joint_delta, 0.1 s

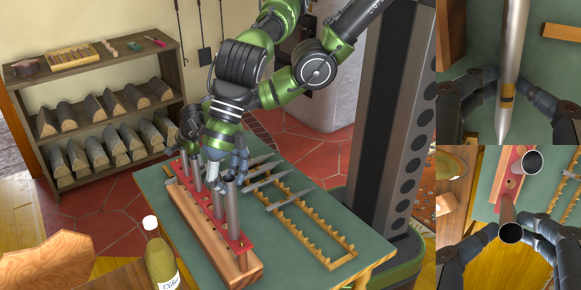R joints -48 62 28 -13 -55 -160, 599 318 287, -4 -5 -100, -85 -52 6, 19, tips 0 -18 145, 12 19 147, -12 17 146. L joints -26 32 38 41 -51 106, 585 -85 23, 0 0 -100, 20 -98 0, 17, tips 0 16 145, 12 -18 147, -12 -19 146. Torso joints 629. Base. Camera 781 863 767, -24 -79 -56, -93 35 -8

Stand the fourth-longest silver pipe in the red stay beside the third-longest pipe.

R500500498500501500505t500497500i500503500m500503500 L506460607492446514485t500484493i500515495m500513495 B500500500
